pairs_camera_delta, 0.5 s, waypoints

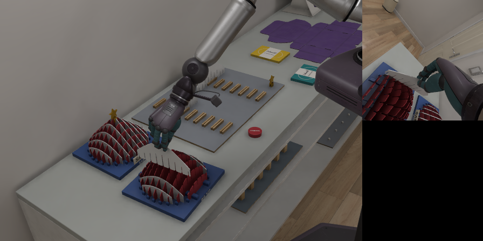R -50 72 1298, -18 78 60, -58 41 -71, 0, tips 15 39 125, 24 52 126, 6 53 125, -10 41 61, -21 40 55. Base. Camera 997, -7 -82 -57

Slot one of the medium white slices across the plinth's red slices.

position x=+3 y=+27 z=+19 rotation rx=-0.1 ry=-0.1 rz=+0.1 thumb thumb_x=+1 thumb_y=+6 thumb_z=-2 index index_x=-1 index_y=-2 index_z=-1 middle middle_x=+0 middle_y=-2 middle_z=-1 ring ring_x=+0 ring_y=+0 ring_z=+0 little little_x=+1 little_y=-1 little_z=+0 | base forward=+0 left=+0 turn_left=+0.0
